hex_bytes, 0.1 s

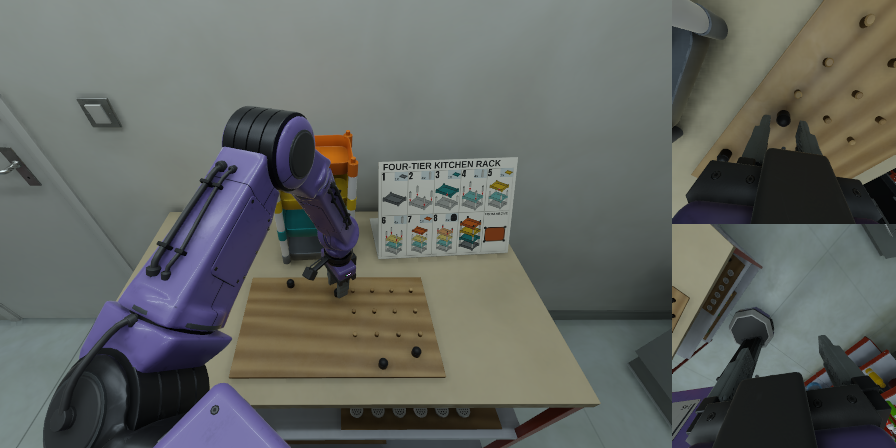R 556 259 -104, 0 100 0, 79 0 -61, 94. L 5 684 472, 0 100 0, 51 0 -86, 38. Base. Head 38 44. Camera 734, 0 69 72, 100 0 0

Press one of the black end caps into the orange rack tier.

800800800800800800000801801840800800800982800800800800800
